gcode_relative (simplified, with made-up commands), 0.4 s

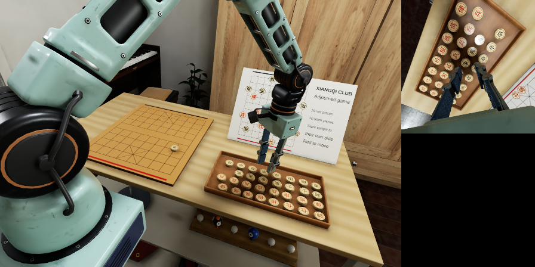R 463 -312 858, 0 0 -100, 70 72 0, 35. Base. Camera -115 -260 1306, 80 23 -55, 32 -95 6

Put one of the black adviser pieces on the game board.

G91 G1 X-6.4 Y-73.1 Z-22.2
